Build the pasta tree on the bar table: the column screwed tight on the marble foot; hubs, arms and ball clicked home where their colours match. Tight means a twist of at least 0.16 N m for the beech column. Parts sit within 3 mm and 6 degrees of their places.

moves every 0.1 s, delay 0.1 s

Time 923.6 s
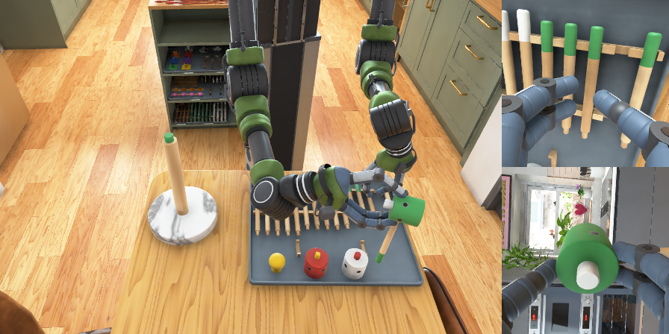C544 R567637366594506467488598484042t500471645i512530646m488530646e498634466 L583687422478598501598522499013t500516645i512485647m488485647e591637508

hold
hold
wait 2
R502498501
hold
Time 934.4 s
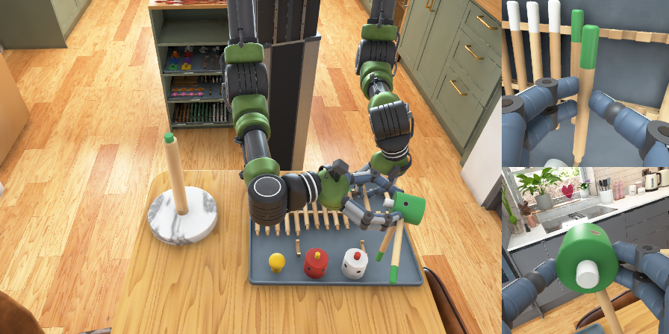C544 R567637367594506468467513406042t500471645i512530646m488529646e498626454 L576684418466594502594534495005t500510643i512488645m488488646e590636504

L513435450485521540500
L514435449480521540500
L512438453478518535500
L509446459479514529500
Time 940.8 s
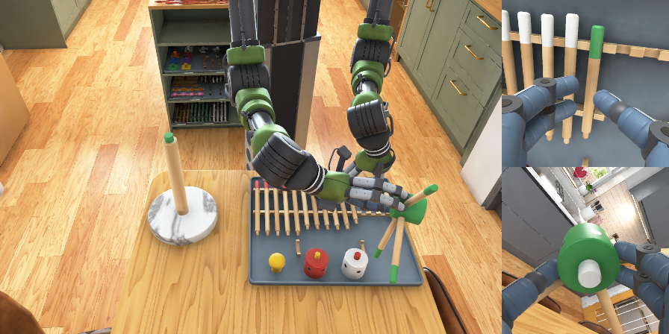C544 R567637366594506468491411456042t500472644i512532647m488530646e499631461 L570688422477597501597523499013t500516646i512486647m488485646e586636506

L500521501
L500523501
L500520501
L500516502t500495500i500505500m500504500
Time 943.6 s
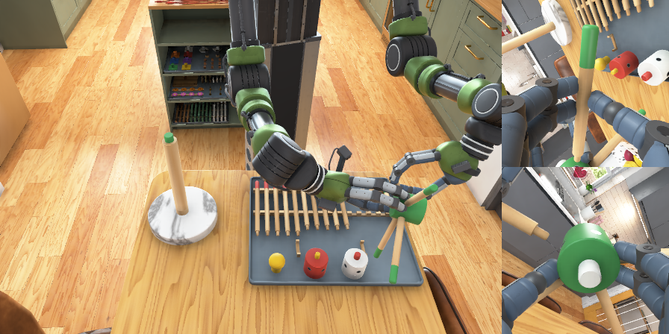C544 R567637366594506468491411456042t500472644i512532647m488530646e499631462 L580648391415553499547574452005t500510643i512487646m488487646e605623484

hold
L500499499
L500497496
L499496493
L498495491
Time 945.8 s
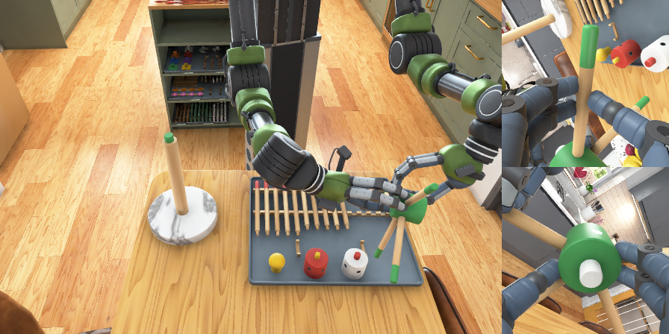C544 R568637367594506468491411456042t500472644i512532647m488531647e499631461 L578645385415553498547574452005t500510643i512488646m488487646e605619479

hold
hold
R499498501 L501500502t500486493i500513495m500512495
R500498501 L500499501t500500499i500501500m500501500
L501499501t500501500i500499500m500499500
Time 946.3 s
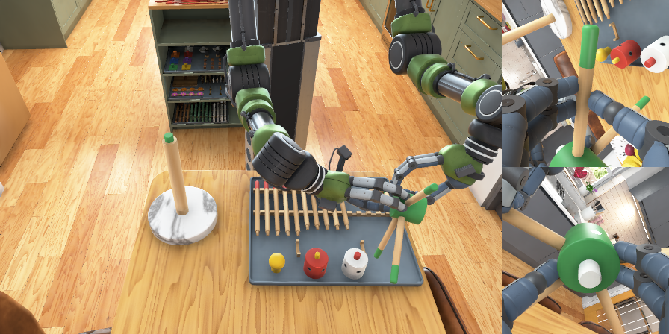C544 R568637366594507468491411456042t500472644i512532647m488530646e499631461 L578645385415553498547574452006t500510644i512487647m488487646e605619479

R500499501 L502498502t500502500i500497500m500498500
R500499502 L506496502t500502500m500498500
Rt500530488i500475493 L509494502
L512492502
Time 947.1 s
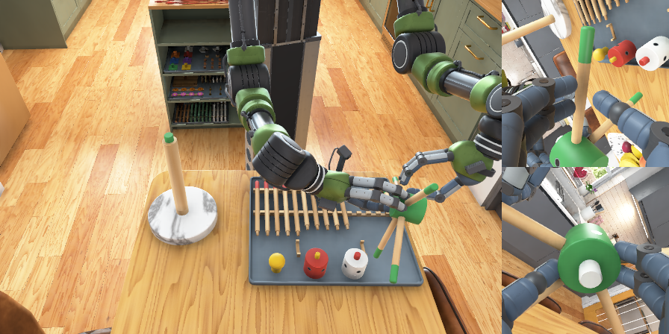C544 R568637366594506468491411456042t500472644i512532647m488531646e499631462 L583643386416554498549574454013t500515645i512485647m488485647e607618479

R500499501488500504500 L534521525521483472500i500499500m500499500
R500499502478499507500 L529533530521480464500
R500498502469498510500 L523542534519480458500
R500498502461497513500 L514549537514482453500
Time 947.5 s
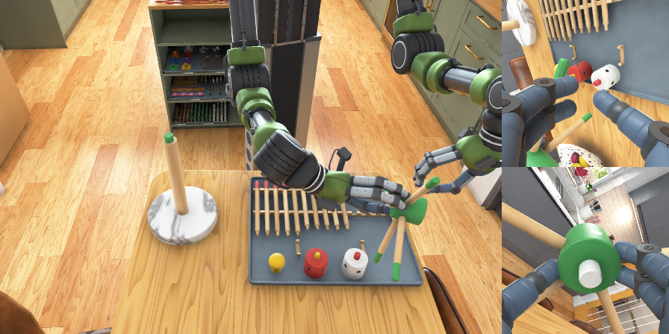C544 R568637366594506467495406466042t500472644i512532647m488531647e499632463 L595649392434575499574564479013t500515646i512485646m488485646e606619479

R500498502457497514500 L506553541510485450500
R500499502455497515500 L497556545506489449500
R500499502455498515500 L490557547502494449500
R500499501456498515500 L484554547500499452500
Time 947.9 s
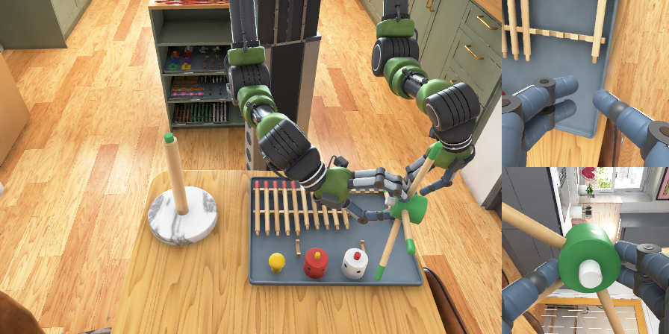C544 R568637366595506468510401511042t500472644i512532647m488531647e499635469 L599667404482598502598518502013t500515646i512485646m488485646e594626488

R500498502459498514500 L481549544498503458500
R500499502467498511500 L484538536498505468500
R500499502476499508500 L489527526499505478500
R501499501486500505500 L494515515500503488500
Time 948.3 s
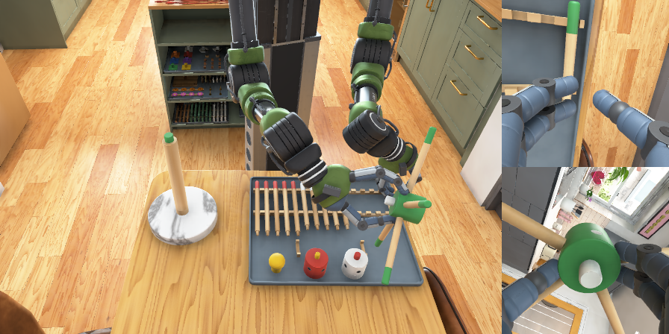C544 R567637367595506468524420555042t500472644i512532647m488531647e499638476 L595684419530595501595469502013t500515646i512485646m488485646e584634501

hold
hold
hold
R500499502
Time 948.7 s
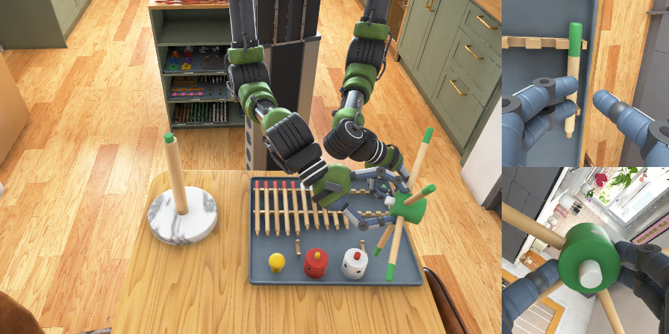C544 R567637366594507467527429565042t500472644i512532647m488531647e499639478 L594688422541591500591459500013t500515646i512485646m488485646e582635504

hold
hold
L500507502
L500515502
L500522502499500499500
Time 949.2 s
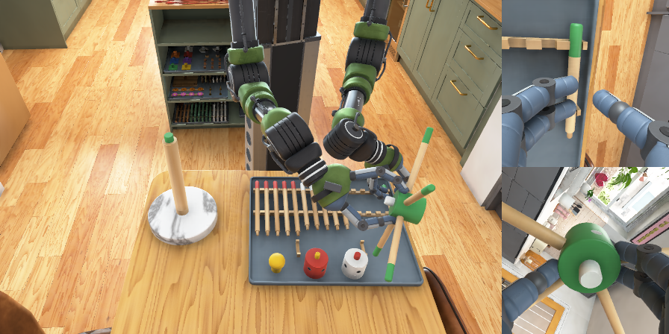C544 R567637366594507467527429564042t500472644i512532647m488531647e499639478 L593688422540591500591460499013t500515646i512485646m488485646e582635504

L500523501
L500521501
L500516501t500495499i500503500m500503500
L500511502t500494499i500504500m500504500
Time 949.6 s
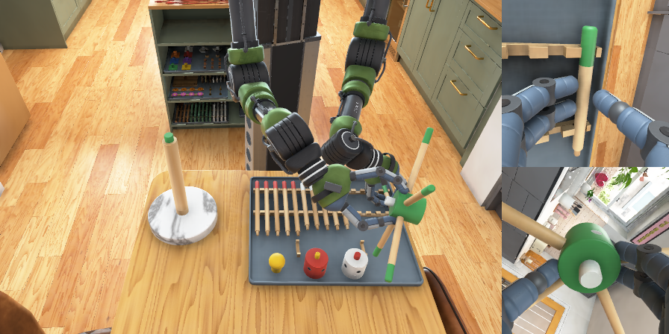C544 R567637366594507467527428564042t500472644i512532647m488531647e499639478 L593695422541591500591459500013t500515646i512485646m488485646e582634503

L501510502t500499500i500503501m500503501
Li500503501m500503501
L502507502t500493497i500501500m500501500
L503504502t500480491i500509496m500509496
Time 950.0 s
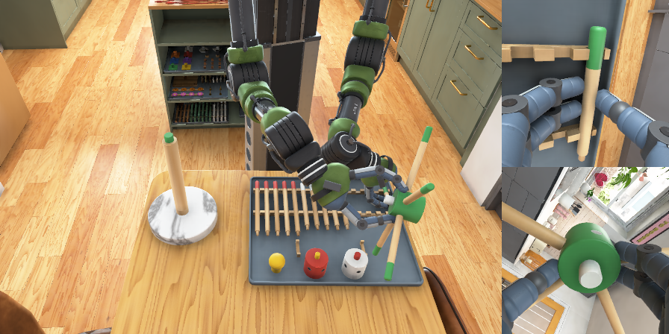C544 R567636367594507467527429564042t500472644i512532647m488531647e499639478 L593697422542591499591458500008t500516646i512491646m488491646e581633502

L503499502t500469483i500516491m500516491
L502489502501500502500t500467482i500519490m500519490
L501476500501500503500
L499463494501500511500t500471484i500521489m500521489
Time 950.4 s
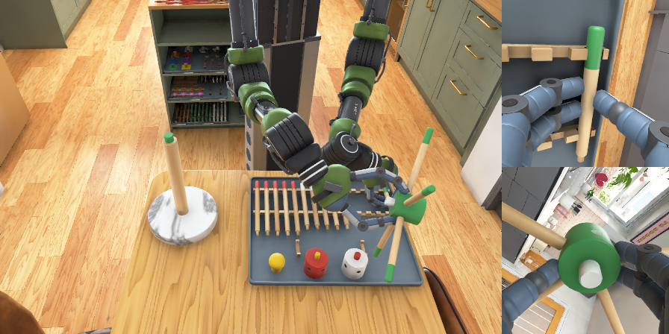C544 R568637366594507467527428564042t500472644i512532647m488531647e499639478 L593696422541591500591459500005t500513645i512491645m488491645e582634502

L496456488501500521500i500522488m500522488
L494453478501502535500
L492451469500506546500
L490449462497512553500
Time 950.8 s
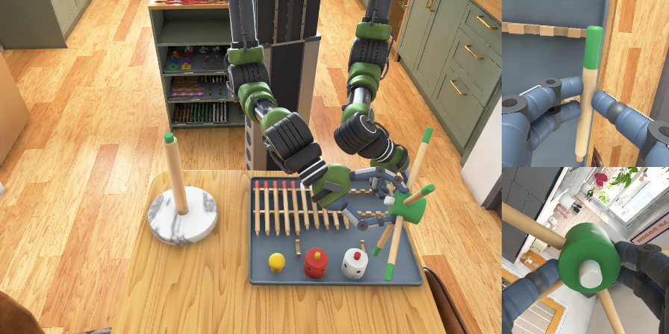C544 R567637367594507467527429564042t500472644i512532647m488531647e499639478 L592684418522598501598478499005t500513645i512491645m488490645e585634502

Rt500530487i500476494 L489447460493518555500
L488445461488523553500
L488443463484525551500
L488445466482522544500
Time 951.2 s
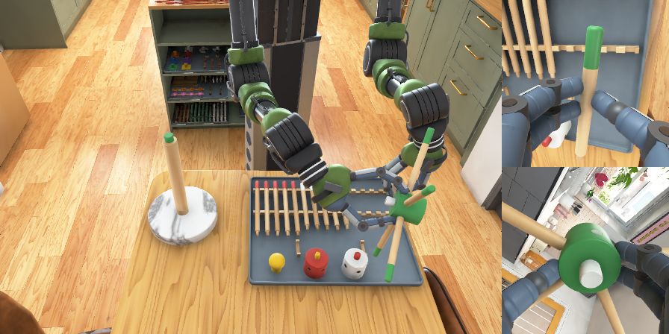C544 R567637366594507467527428564042t500473644i512532647m488531647e499639478 L586668405463593498591536482005t500513645i512491645m488490645e594630494

L490451469483518536500
L492464475487511524500
L495477482492506514500
L496489491496502507500
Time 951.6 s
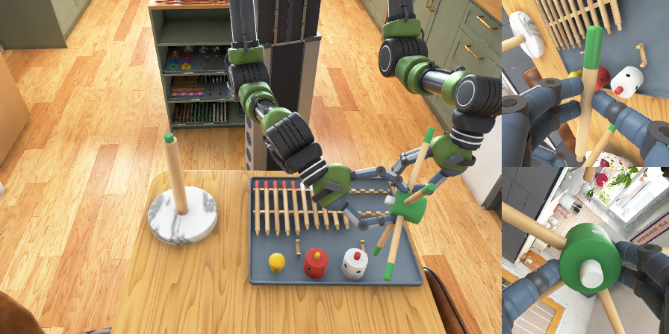C544 R568637367594507467527429564042t500473644i512533647m488531647e499639478 L582651394426568497561565455005t500513645i512491645m488490645e602625487

hold
hold
hold
hold
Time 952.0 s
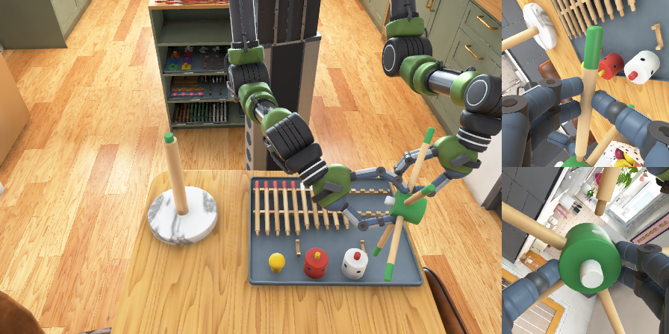C544 R567637366594507467527428564042t500473644i512533647m488531647e499639478 L581648391422563496556567451005t500513645i512491645m488490645e603624486

hold
L500497499
L499495497
L498493494
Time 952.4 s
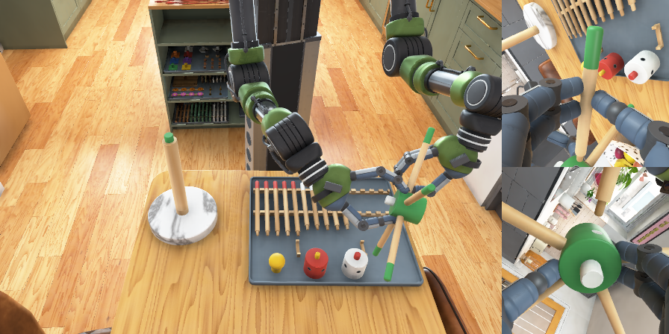C544 R567637366594507467527429564042t500473644i512533647m488531647e499639478 L581648391422563496556567451005t500513645i512491645m488490645e603624486

L497493492
L496493490
R500499502 L496493490t500472485i500523488m500523488
R501500505 L496494490
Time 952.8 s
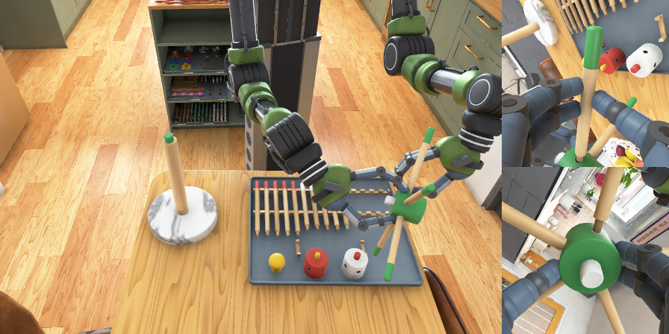C544 R567637366594507467527429564042t500473644i512533647m488531647e499639478 L580646388422563496556567451005t500513645i512491645m488490645e603622483

R502502507 L497494490
R502502508 L497495492
R503503509 L497494493499500500500
hold
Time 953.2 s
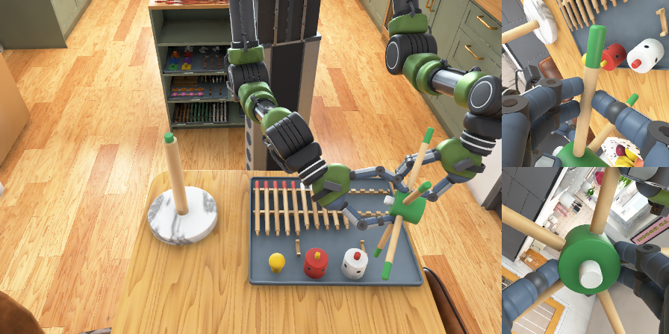C544 R567637367594506466528429564042t500472644i512532647m488531647e499639479 L579645386422563497556567452005t500513645i512491645m488490645e603619480

Rt500529489i500473491m500474492 Lt500470482i500520489m500521489
hold
R504503507 L498495497
R503502503 L499496500
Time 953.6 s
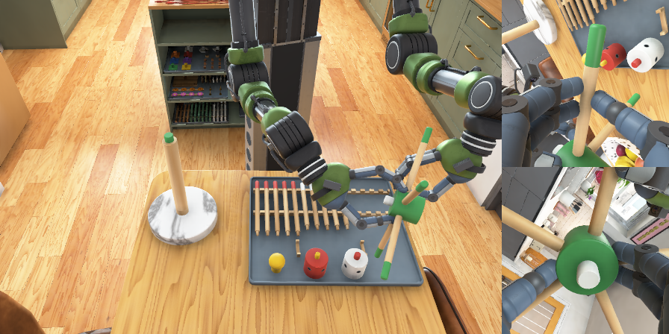C544 R567636367594506466528429565042t500470644i512530647m488529646e499639480 L579645385423563497556567452005t500512644i512491645m488490646e603619480

R501500500 L500498504
R500499498 L501499505
L501500505
hold
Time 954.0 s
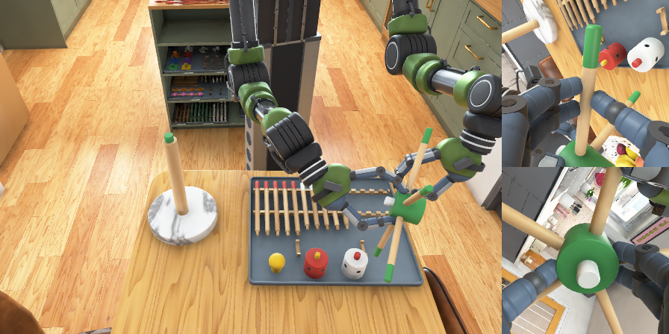C544 R567637367594507467527428564042t500471644i512530647m488529646e499639479 L579645386422563496556566451005t500512644i512490646m488490646e603620481

L501500504
L501500504
R499498499
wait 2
R499498500 L501500502t500485493i500512495m500511495
R499498501 L500499501t500501500i500501500m500501500
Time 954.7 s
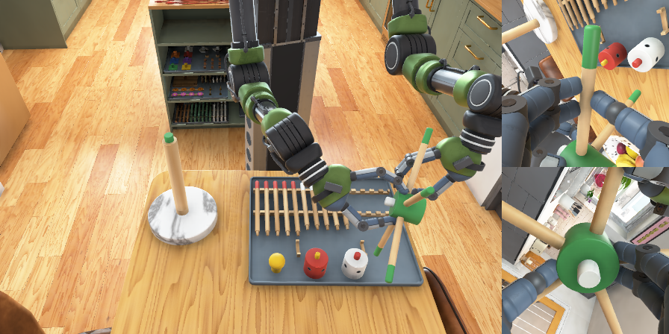C544 R568637367594507468527428564042t500471644i512531647m488529646e499639478 L579645386422563496556567451005t500512644i512490646m488490646e603620481

Lt500501500i500499500m500499500
L502498502t500502500i500497500m500497500
L505495502
R500499502 L509492502
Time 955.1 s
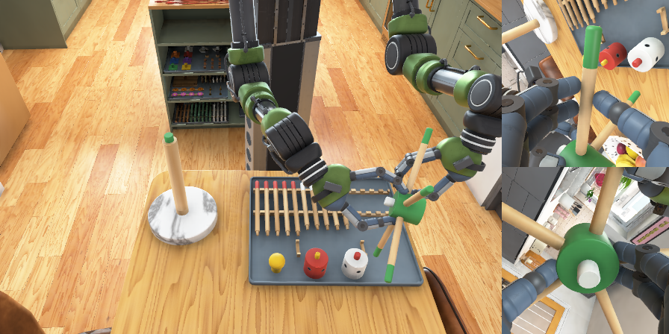C544 R567637366594507467527428564042t500471644i512531647m488529646e499639478 L579645386422563496556567451011t500515645i512487646m488487646e603620481

L511490502i500498500m500498500
R499499502 L513489502t500502500i500497500m500497500
R492495500498499504500 L513489502t500502501i500497501
R482490499496497509500 L512489502t500502501m500498501
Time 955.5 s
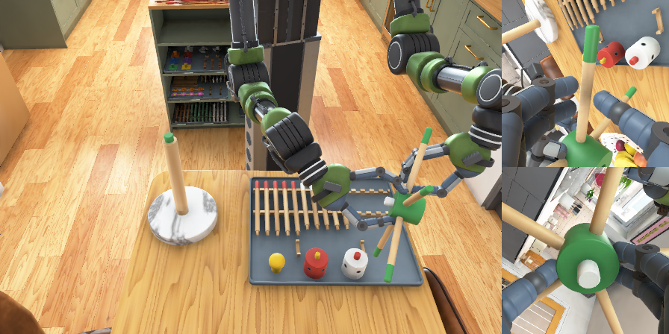C544 R567637367594507467528429564042t500471644i512531647m488529646e499639479 L583642386422563496556567451014t500516645i512485646m488485646e605619480

R464482497492495518500 L508492502
R447477496489492526500
R434472496487490534500 L501498502
R427469497487489539500
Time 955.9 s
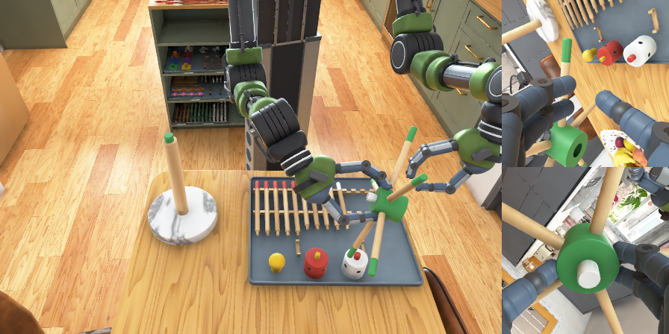C544 R555632365593524472537442572042t500471644i512531647m488529646e497638476 L586640386422563496556567451017t500518645i512483647m488483647e606618479

R424468498489489542500
R423468499491490543500
R423468500494490542500
R423468502497491541500
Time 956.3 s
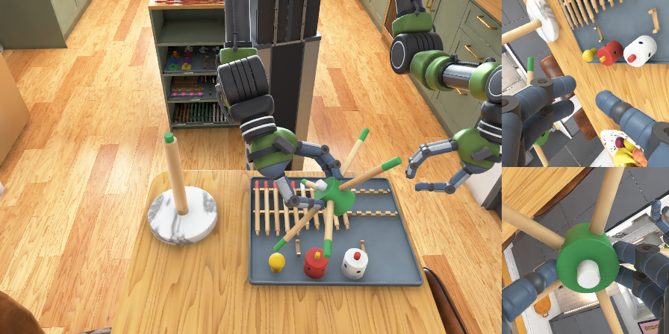C544 R530623364576561477548472583042t500471644i512531647m488529646e493634465 L586639386422563496556567451017t500518646i512483647m488483647e606618479

R423467503500492540500
R424467504503493538500
R425467504506494536500
R425467505509495534500
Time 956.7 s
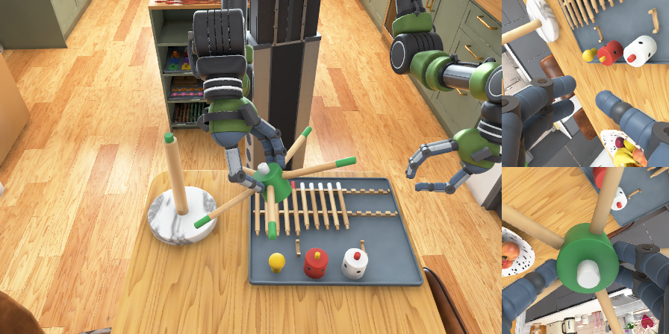C544 R504614365544588482548493587042t500471644i512531647m488529646e490626453 L586640386422563496556567451017t500518646i512483647m488483647e606618479

R428468506512496531500
R433470507513497528500
R446475507512498522500
R461480507509499516500
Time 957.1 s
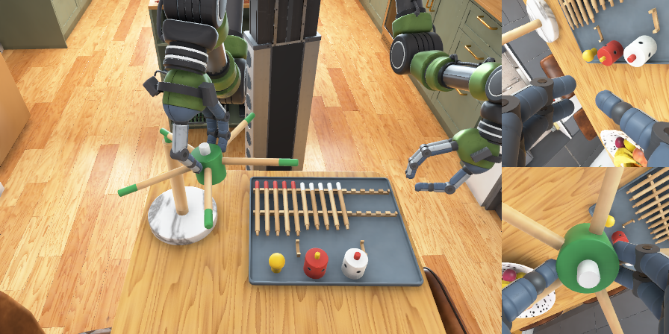C544 R480605367512599496545498589042t500471644i512531647m488529646e486616442 L586640386422563496556567451017t500518646i512483647m488483647e606619480

R478488505506499509500
R491493504
hold
hold
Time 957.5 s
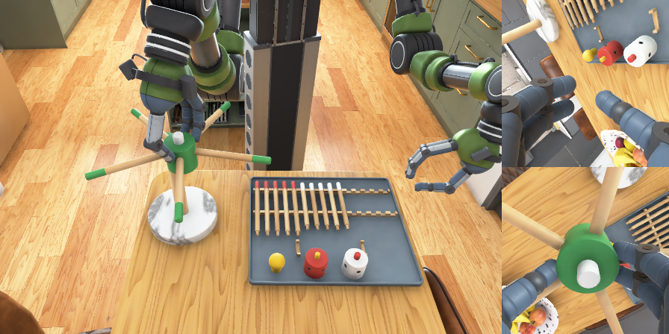C544 R471601368502600503545497589042t500471644i512531647m488529646e484611438 L585639386422563496556566451017t500518646i512483647m488483647e606619480

hold
B500501499
B499508491
B499521475
B499535457
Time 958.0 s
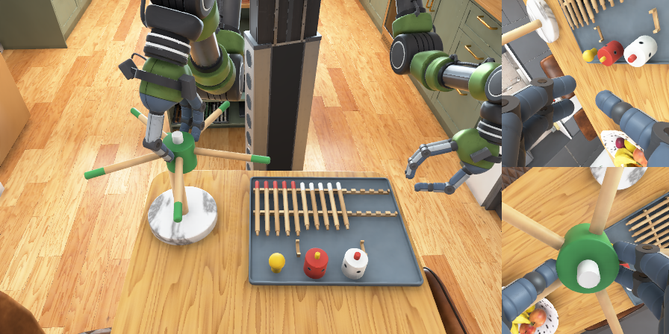C544 R471601369502600503545496589042t500471644i512531647m488529646e484611439 L585640386422563497556566451017t500518646i512483647m488483647e607619479

B499547444
B498555436
B498558432
B499555434
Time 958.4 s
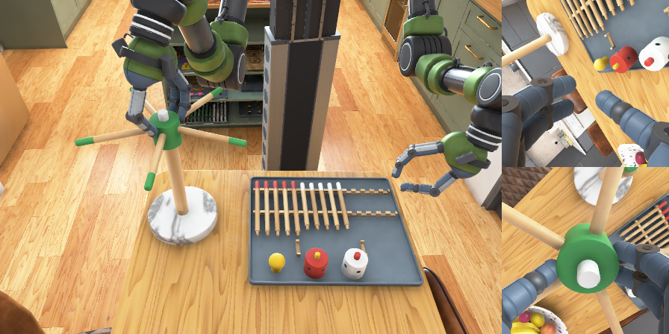C544 R462601387502600503558497581042t500471644i512531647m488529646e486611453 L578639387423563508548566443017t500518646i512483647m488483647e613619476

B499548442
B499537455
L496500499 B499523471
hold
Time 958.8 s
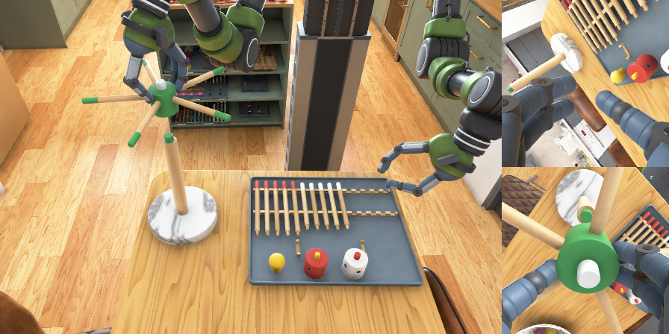C544 R458600408502600502571497570042t500471644i512531647m488529646e490611470 L571639389425563521537567436017t500518646i512483647m488483647e619618470

hold
hold
hold
hold
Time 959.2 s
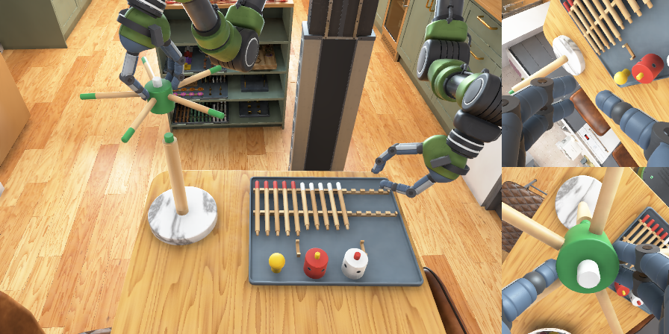C544 R455601410503600502573497569042t500471644i512531647m488529646e490611471 L568639388426563523536566435017t500518646i512483647m488483647e620618469

hold
hold
hold
hold
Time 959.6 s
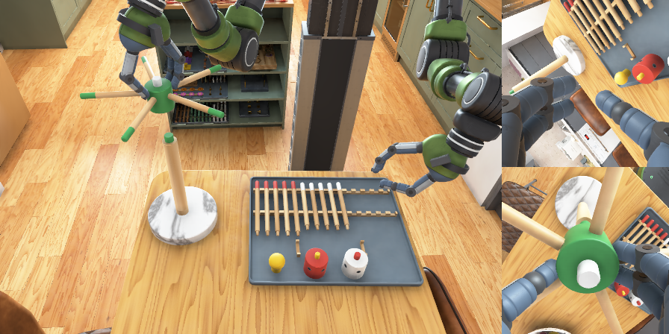C544 R456601410503600502572497569042t500471644i512531647m488529646e491611471 L569639389426563523536567435017t500518646i512483647m488483647e620619469

hold
hold
R501498502
hold
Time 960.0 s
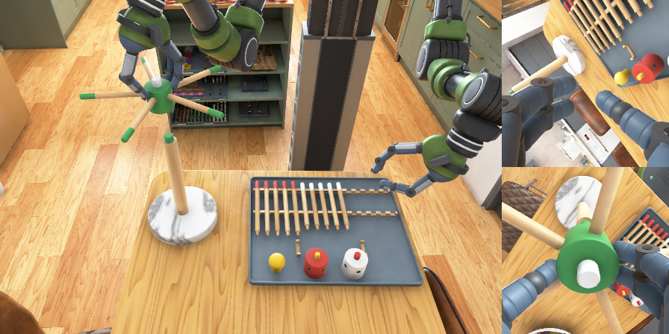C544 R455601410503600502572497569042t500471644i512531647m488529646e491611471 L569639389426563523536566435017t500518646i512483647m488483647e620618469

R502501501 L502501503501499499500t500499500i500501500m500501500
R502508501499502500500 L500508506503497497500t500495499i500504499m500504499
R501519502498502500500 L497518512506493494500t500499500i500501500m500501500
R501532503 L494534521510487488500t500495499i500504499m500505499
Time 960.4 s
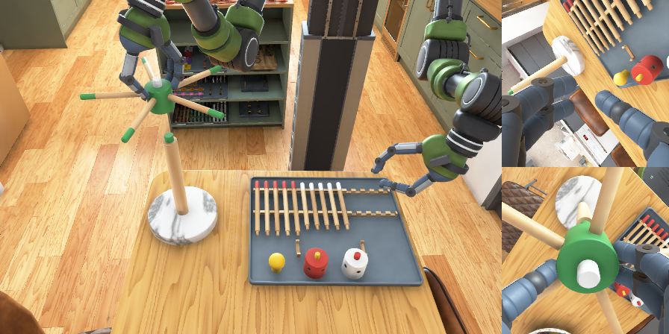C544 R455602410503600502573497569042t500471644i512531647m488529646e491611472 L569640389426563522538567436015t500516645i512484647m488484647e620619469

R501539504500500500500 L491547530513482483500t500501500i500500501m500500501
R501534504 L489558537514477478500m500499500
R502523503501499501500 L489562541512475475500i500499500m500499500
R502511502 L490565543509473473500
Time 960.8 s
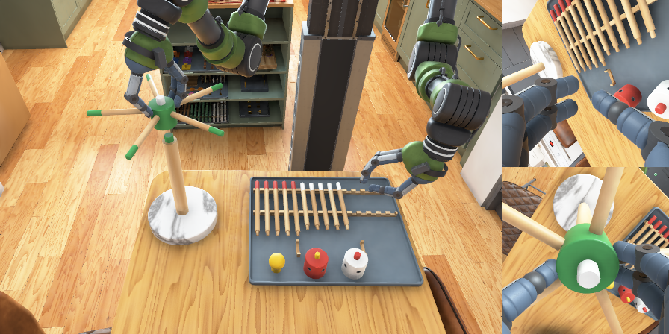C544 R455613411503600501573497568042t500471644i512531647m488529646e493618477 L566654397434572519559566453012t500515645i512486647m488486647e616624476

L491564544505473471500
L492560545502474470500
L494552542500477471500
R501499502 L497539535499481476500
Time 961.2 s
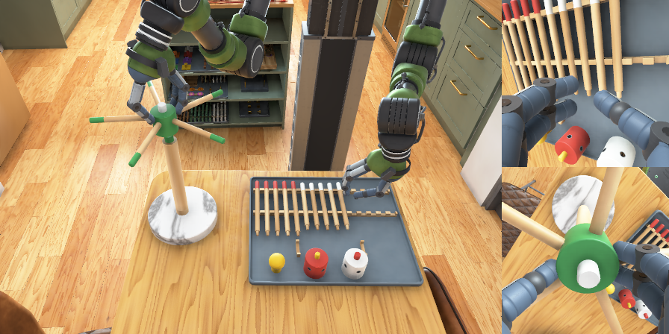C544 R455616411502600502573497568042t500471644i512531647m488529646e494620479 L563676411455589508587545481013t500516645i512486646m488486647e610630487

L499526525499486483500
L501514515499492490500
R502498501
hold
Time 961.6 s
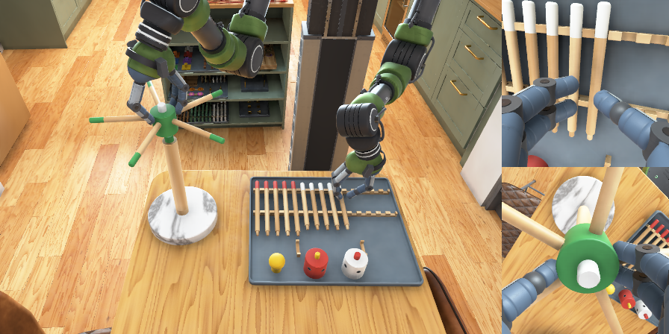C544 R455617411502600502573497568042t500471644i512531647m488529646e494620479 L562687420476597500597524498013t500516645i512486646m488486647e606632493

hold
hold
R502501501
R503503500501500500500
